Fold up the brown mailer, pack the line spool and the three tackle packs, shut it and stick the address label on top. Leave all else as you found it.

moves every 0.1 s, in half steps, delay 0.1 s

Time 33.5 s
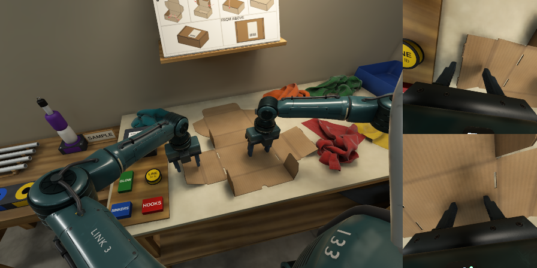C544 R548643371500600501597500525062e616575341 L480642351510599503596489525062e437569288

L517486507506500473500
L514480504507500469500
L514472504509500468500
L516464506509500468500
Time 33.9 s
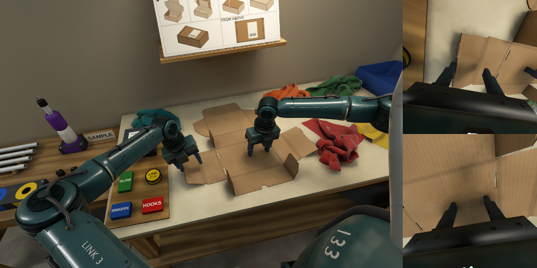C544 R548643371500600501597500525062e616575341 L484637352531595508592468523062e434572282

L519464507507500469500
L521474508506500473500e492504486
L528504510504500480500
L533530511
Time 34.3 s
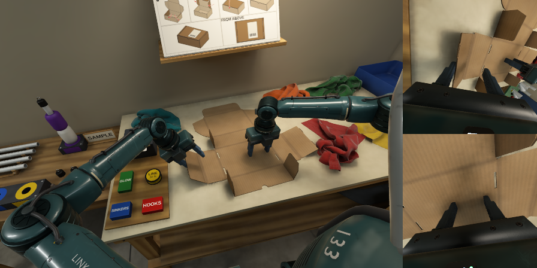C544 R548643371500600501597500525062e616575341 L488632353548587513584450522062e432573279

L537542512
L537534512499500502500
L528504508
L519474507
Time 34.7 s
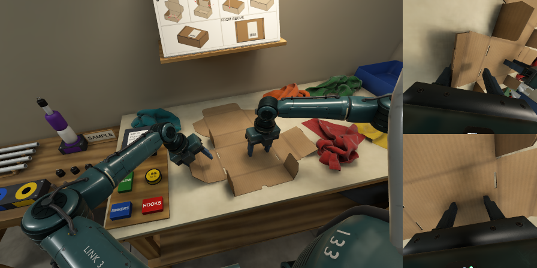C544 R548643371500600501597500525062e616575341 L495638355548587512584450522062e435576283

L521454506
L528448510
L541448513499500502500e516472524
L553452515e524468532
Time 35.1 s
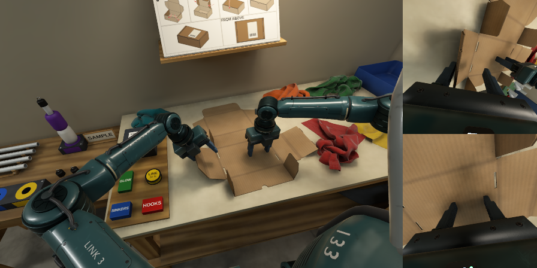C544 R548643371500600501597500525062e616575341 L500627357547587512584451522062e436571286

L563462516499500502500
L566476518499500504500
L570488518499500504500
L564492518497500505500
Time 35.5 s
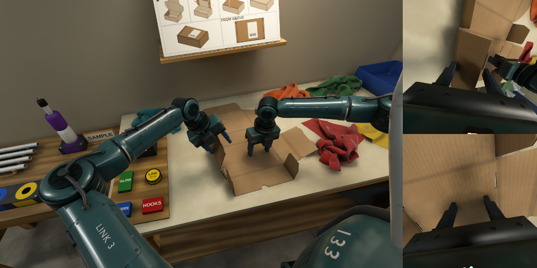C544 R548643371500600501597500525062e615575341 L514621360544589512586454522062e444567295

L523468508494500514500
L480440496494500527500
L462428491493500533500e521430506
L469440493491500532500
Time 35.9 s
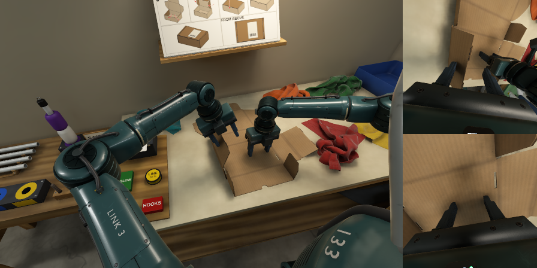C544 R548643371500600501597500525062e616575341 L513611360529595508592470524062e449557298

L483464499494500521500
hold
hold
hold
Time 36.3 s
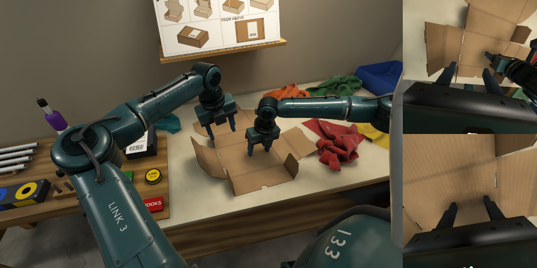C544 R548643371500600501597500525062e616575341 L511606359520598506595479524062e452553299

L501502502
hold
R507494502 L510526505498500507500
R516452506 L528570510495500518500
R535416510 L541602513493500525500
R555406515 L545606511493500525500e576528552
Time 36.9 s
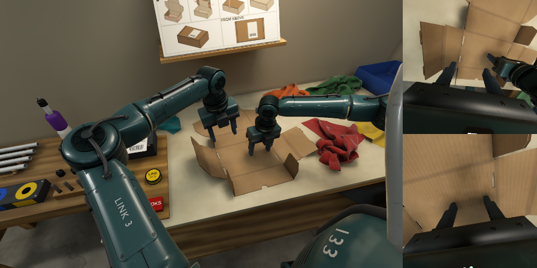C544 R550637372500600500597500525062e619571341 L515615361512599503596488524062e459556305

R579434520 L538600509495500518500e567532542
R602472527 L530594510497500511500e548538527
R620500530 L523586508e536542521
R624508531e582502473 L516576506501500502500
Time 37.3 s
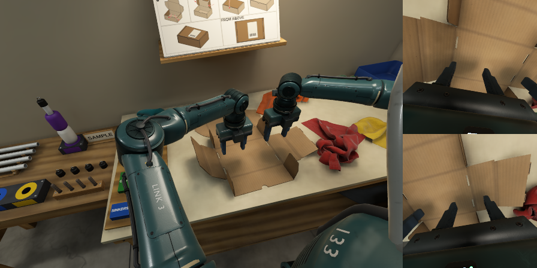C544 R568626376500600501597500525062e636567337 L522636363500600500597500524062e471564312

R616516530e574502469 L509558503
R604528527501500502500e561510473 L504544501
R572546518498500507500 L502526499
R532562509495500512500 L500522500
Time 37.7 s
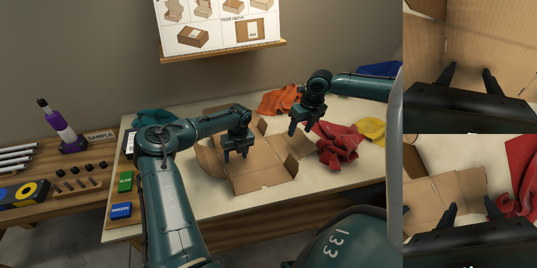C544 R592630382498600500597502525062e649569332 L524645363499600500597501524062e473568314

R496556501494500516500
R483524499494500521500
R481498499495500525500
R483484499494500529500
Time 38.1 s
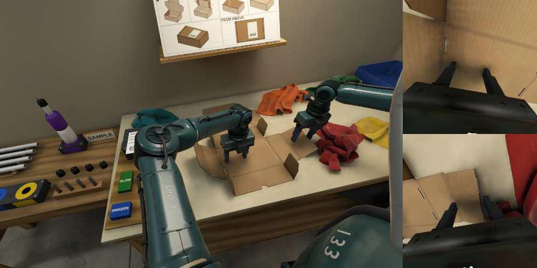C544 R592638382485599496596515525062e651575330 L524645363499600500597501524062e473568314

R485478498491500532500
R482466497489500533500
R480464498491500532500
R480468496492500530500
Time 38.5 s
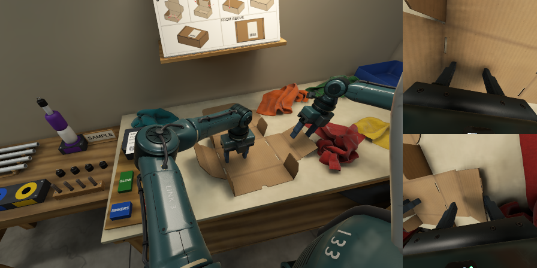C544 R588632381463593491589538524062e655576328 L524645363499600500597501524062e473568314

R475490495494500523500
R469520495496500514500e496508501
R462538493e486512508
R462540493500500500500e484514509
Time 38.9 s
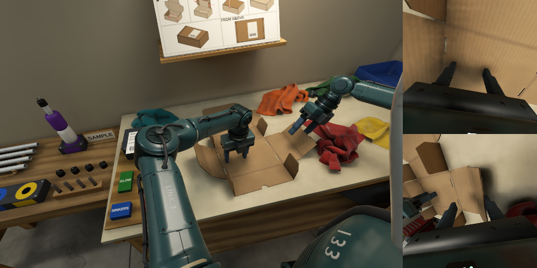C544 R583632380451586488583551522062e655579328 L524645363499600500597501524062e473568314

R467522493
R476488497499500498500
R480462498
R476450497
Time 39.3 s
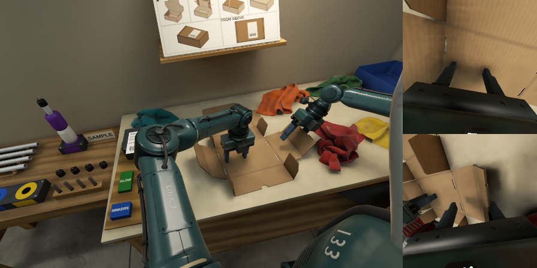C544 R577633378452587488584550522062e652578329 L524645363499600500597501524062e473568314

R465448494
R453450489501500498500
R442456488
R435466486501500496500e463478522
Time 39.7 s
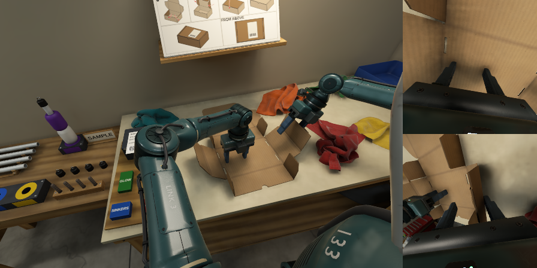C544 R570622376453588489585548522062e649574332 L524645363499600500597501524062e473568314

R431480485501500496500e457478524
R430494484501500496500
R455482491502500491500
R503452503504500480500
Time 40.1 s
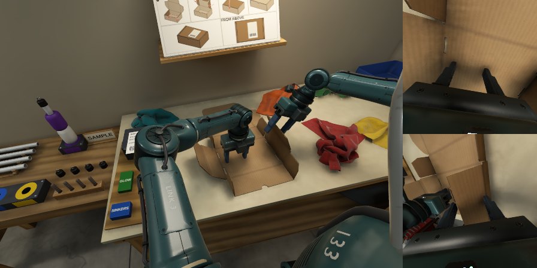C544 R556618372457589489586545523062e640570336 L524645363499600500597501524062e473568314

R533432513508500470500
R535434512509500466500
R523452508506500471500
R510478505504500484500
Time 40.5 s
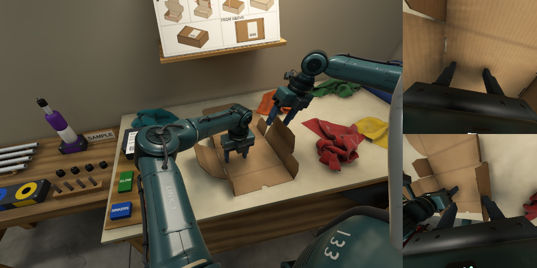C544 R561605374476597495594525525062e636560336 L524645363499600500597501524062e473568314

hold
hold
hold
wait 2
R500506506
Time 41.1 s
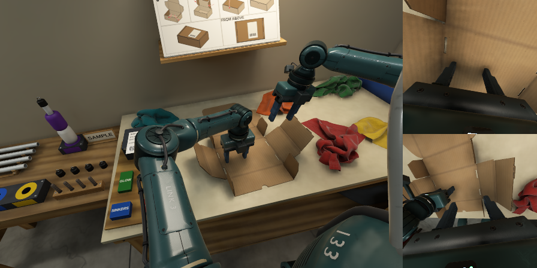C544 R562603374480598496595521525062e635559337 L524645363499600500597501524062e473568314

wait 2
R499502502
hold
R497504505500496500506 L500518500499500498460
R496512520507478496500e483494505 L505496496500500500460
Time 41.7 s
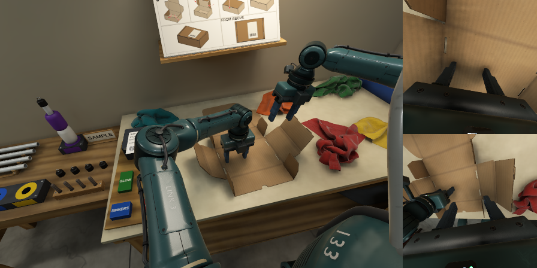C544 R562604374480598496595521525062e635559337 L524645363499600500597501524062e473568314

R491522538514458492500 L515470487502500499460
R487526546517448488500 L536460468506500500460
R487526546519444488500 L558468449511498501460
R487526548520444490500 L573482438513500502465
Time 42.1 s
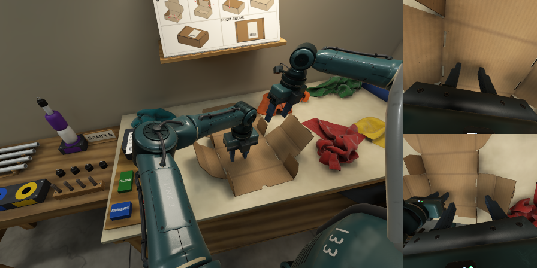C544 R559608382487599500584511553068e627560339 L530640359499600503597501525031e473563313

R488528550520444490500 L575488437511500503500
R488526550522444489500 L574490436511500503500e540474509
R487526548522444489500 L573488436511500503500e548472508
R487528548520444490500 L574488436511500503500
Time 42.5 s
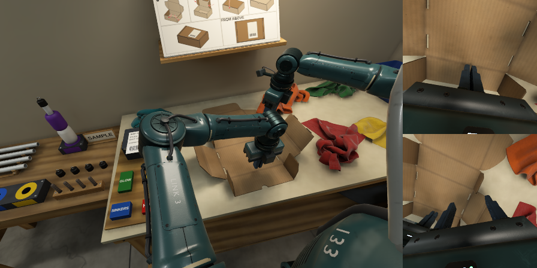C544 R557613392493599510556496583068e619562340 L545637345497599512597500525000e481558315

R485530548519444488500e466512504 L573490438511500503500
R486534544518450490500e475510501 L574492440511500503500
R488542535515458493500 L575494444511500503500
R494558523511472495500 L571508472507500502500
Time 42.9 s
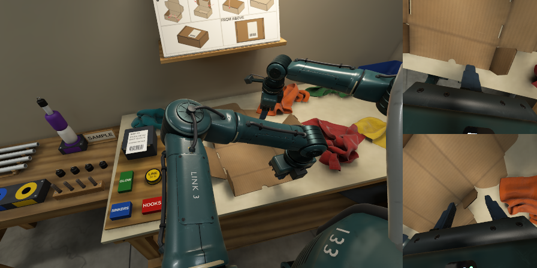C544 R554620402494598521520481596068e613565341 L561635333494598521597500525000e496554316

R496572514507484496500 L565522501504500501500
R499572498 L547526525
R504560484 L531520534
R504534486 L514512525
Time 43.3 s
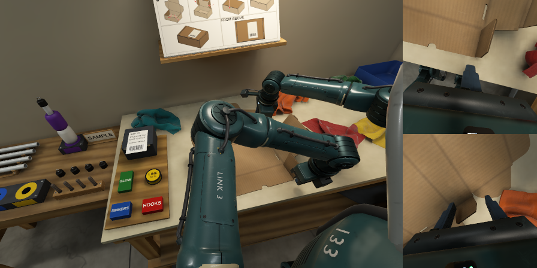C544 R553634403494597524510477597068e613572341 L573639334493597524597500525000e507559317

hold
hold
L498500501
hold
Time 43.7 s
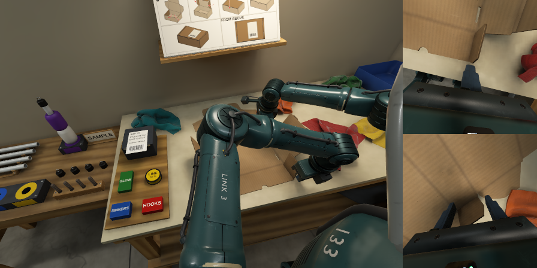C544 R554637402494597524510477597068e614573341 L574640336494597524597500525000e507560317

hold
R501500498
R501498498 L502498499
hold
hold
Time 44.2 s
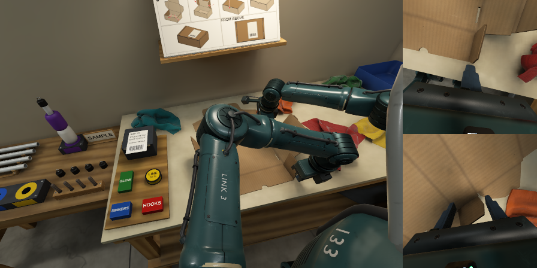C544 R554636402494597524510477597068e614573341 L574639336494597524597500525000e507560317

hold
R502496491498498501500 L497490509507500502500
R504492484496498499500 L494480521514500504500
R506486484493500498500 L492470528521500506500e508466493
R503480482489500497500 L489466533525500507500
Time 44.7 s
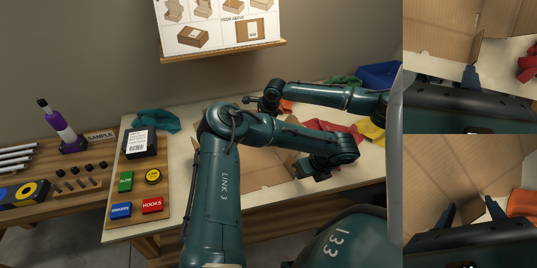C544 R554635400494597522509478597068e615572341 L573637338492595530597500525000e508556316

R503474476486500496500 L486468544531498507500
R503472470482498495500 L482474551534498509500
R510474464479482492500e498478499 L481480554535500510500
R516476457478466490500e504480499 L479486554535500510500e510494497
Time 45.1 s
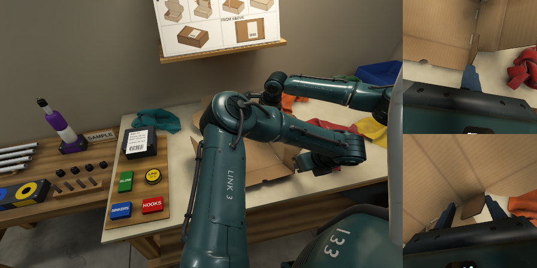C544 R555629396496599513507488599069e615568341 L571630346487586549597500525000e510550315

R520480454479456492500 L480492552534498509500e505514503
R520484454479454494500 L483496547531498507500e500526506
R520492456480456496500 L486502542528500508500e500534508
R521498458480460496500 L487508540523500508500e498538509
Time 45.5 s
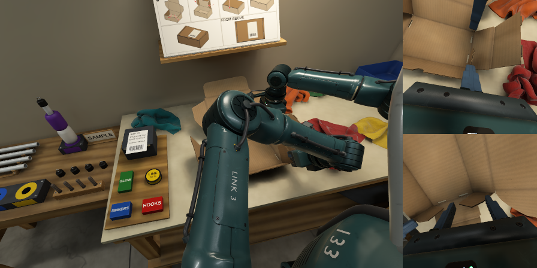C544 R559625387500600499476501597068e618566341 L568626355483572568597500525000e511553315

R517506459487474498500 L488514531516498506500e498534507
R511512461 L491518519509498503500e497528505
R509516468496498499500 L495518510e495530506
R508516472 L495518504498500501500e489526505
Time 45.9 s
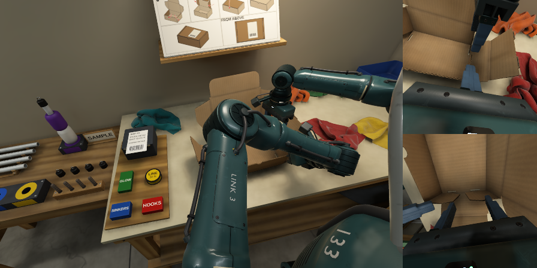C544 R562625380501600494462506592068e623566340 L567626360480562576597500525000e511558316

R505514482491498497500 L496518501e491524505
R504512486486498496500 Le493524504
R502510491489500497500
hold
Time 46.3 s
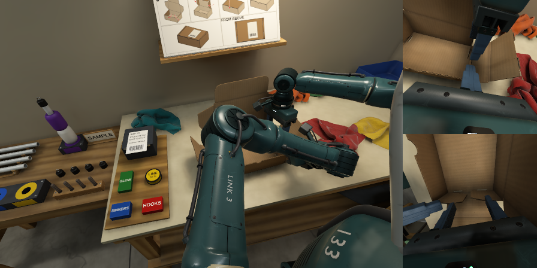C544 R563625376503599489462511592068e623567340 L567626360480562576597500525000e509561317

L498518501
R500510500
hold
R498510501495504497500
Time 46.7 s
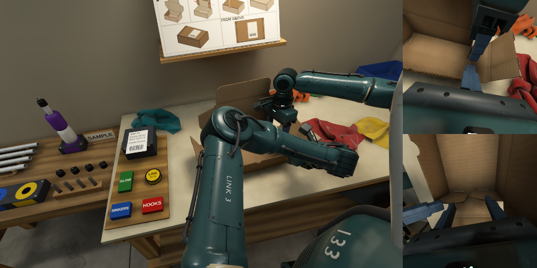C544 R563625376503599489462512592068e623567340 L567626360480561576597500525000e509561317

R496512501493508496500
R499514502498510499500
R501516502504508501500
R502522501511504503500
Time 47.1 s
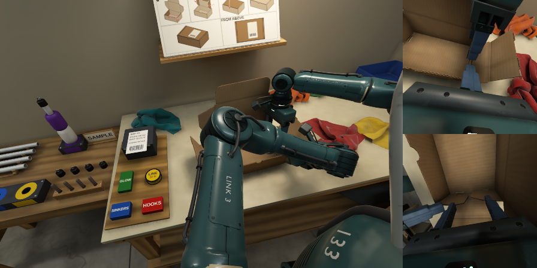C544 R562625376502599490467511594067e623567340 L567626360480561576597500525000e509561317

R502528501515502502500
R502528501511506501500
R501528502504510501500
R502526499500510500500
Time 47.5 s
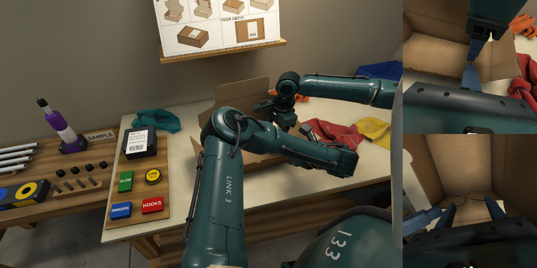C544 R562626376500600500470500596067e627567340 L567626360480562576597500525000e509561317

hold
hold
hold
R503526497495502497494 L501496475494500500500
L496476447489500499500
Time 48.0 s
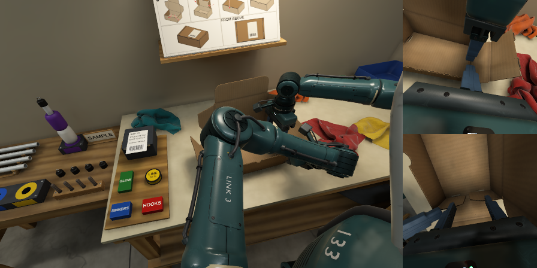C544 R562626376499600500472499596065e627567340 L567626359480562576597500525000e509561317

R504524499 L466466437477500494500
L428478436464500490500e399474499
L403490442457500488500e370480491
L395496444454502487500e354490480
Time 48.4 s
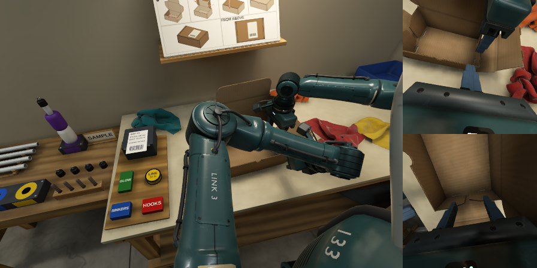C544 R562627376500600500472500596060e627567340 L557621346484576563597500525000e491556316

L393502451457502482500e345508465
L393508457461504476500e339518446
L391516464468504472500e335530425
L391520470474506468500e340536400
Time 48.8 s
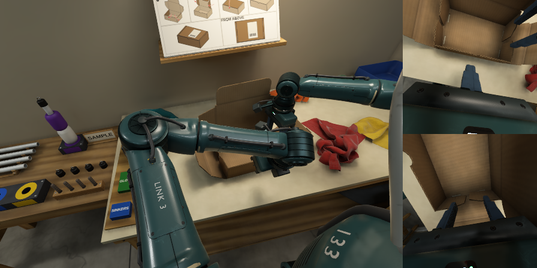C544 R562627376500600500473500596060e627567340 L535621335497592540597493523000e458559306

L391524477478506463500e350546376
L394524482481508460500e369544358
Re498506501 L393526486483508459500e397542354
L394526488486506460500
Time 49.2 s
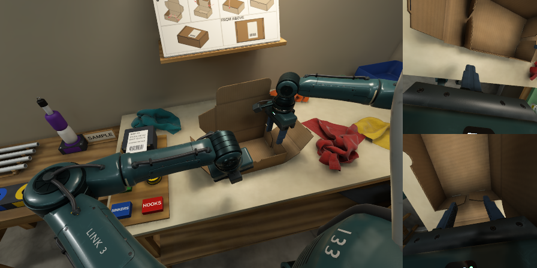C544 R562627376500600500473500596060e627567340 L513626330525594525593470521000e431568277

L392524489486506460500
L400524487486508462500
L438514494492506475500
R504524499498500499500 L477506499
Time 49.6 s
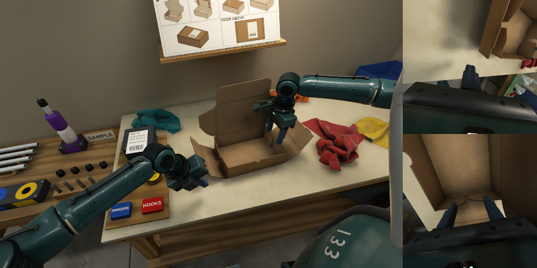C544 R562627376500600500473500596060e627566340 L492631327551585514582447521000e423573256

hold
hold
hold
hold
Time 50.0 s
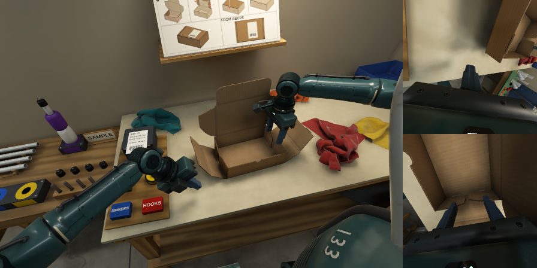C544 R562627376500600500472500596060e627566340 L491631327552584514581446521000e423573256

L503502503
hold
hold
hold
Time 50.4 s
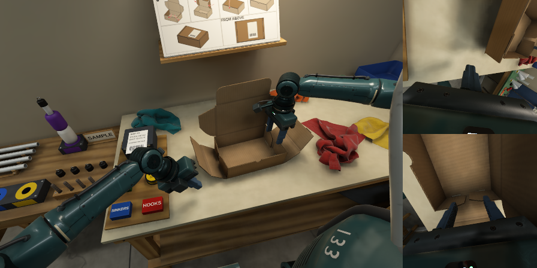C544 R562627376500600500472500596060e627566340 L491631327552584514582446521000e423574256

L492510530500500500540
L483518562500500500540
L480514579500500500540
L481506583500500500533e521504563
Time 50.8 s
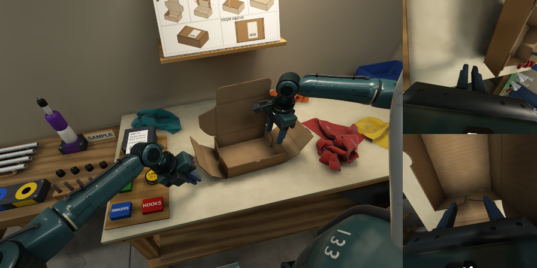C544 R562627376500600500472500596060e627566340 L488633337552584514582446521018e425575264

L481500587e523498562
L483500582
L499500559501500496500
L518498532502500493500
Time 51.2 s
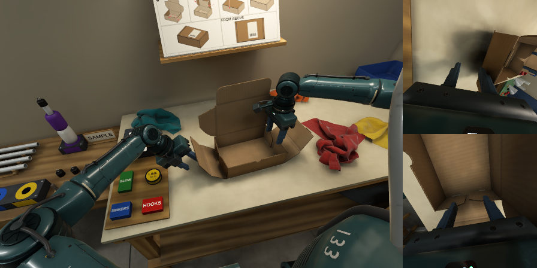C544 R562627376500600500472500596060e627566340 L486633352554583513581445520042e430576276

L531488518
L537474512
L543470512
L546474513
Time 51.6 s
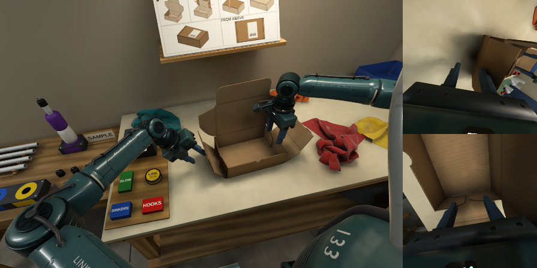C544 R562627376500600500472500596060e627566340 L493629355555582514580443520042e432575279

L553482515
L559488516e520490532
L562498517e523492533
L560506517499500498500e525498534
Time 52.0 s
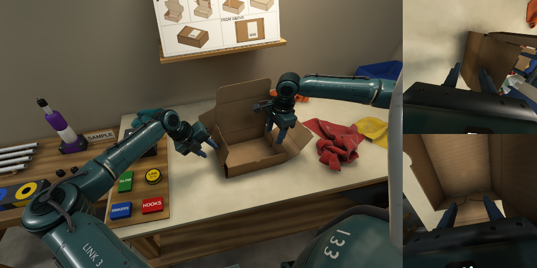C544 R562627376500600500472500596060e627567340 L504626358555582515580443520042e436573286

L550510514
L539510511501498502500
R502524499 L525516507500496515500
L514522504502494529500
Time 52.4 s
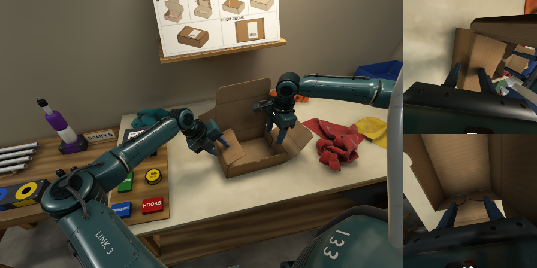C544 R562627376500600500473500596060e627567340 L512627360552584516581446521042e440572291

L508524506509492535500
L504526507514488540500
L500528508517488541500
L500530508519488542500
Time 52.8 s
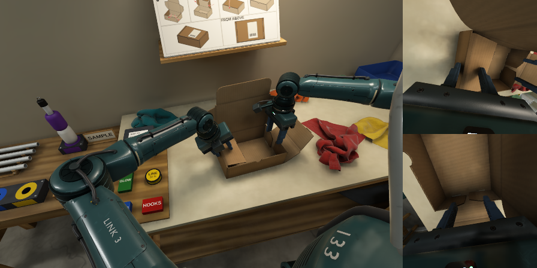C544 R562627376500600500473500596060e627567340 L513631361526593527592467523043e445566296

L499530511522490539500
L497528511524494537500
L497528511523496533500e538488528
L497524511522496531500
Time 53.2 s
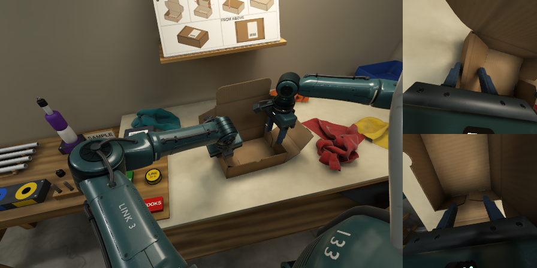C544 R562627376500600500473500596060e627567340 L513636363500590543596489524043e453562302

L497520509520498525500
L498518509517498520500
hold
hold
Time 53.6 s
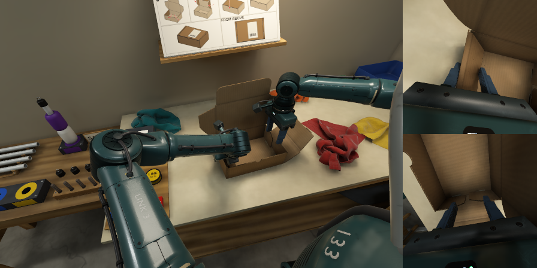C544 R562627376500600500473500596060e627566340 L513638364486584553597500525043e458562306

L499506502500500500500
hold
hold
L494506502498500501490
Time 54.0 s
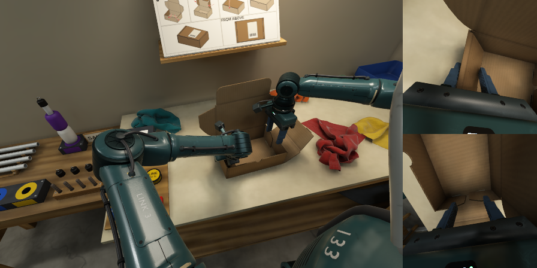C544 R562627376500600500473500596060e627566340 L513638364486583553597500525043e458562306

L490508501498500501490
L489508499498500501490
L489508499500500500490
L487506500500500500490
